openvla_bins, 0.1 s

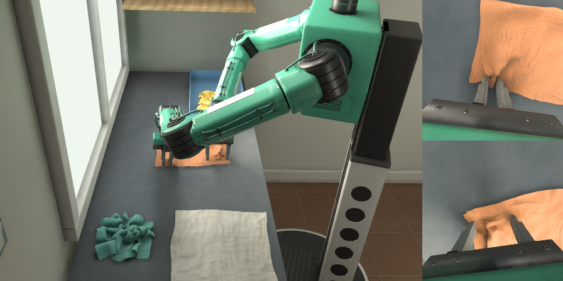R 23 64 1689, -5 83 56, -99 2 -12, 66. L -168 83 1647, -10 83 54, 99 2 15, 16. Base. Camera 1782, 3 -83 -55

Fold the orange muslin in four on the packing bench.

128 128 128 128 128 128 153 127 128 128 128 128 128 50 128 128 128
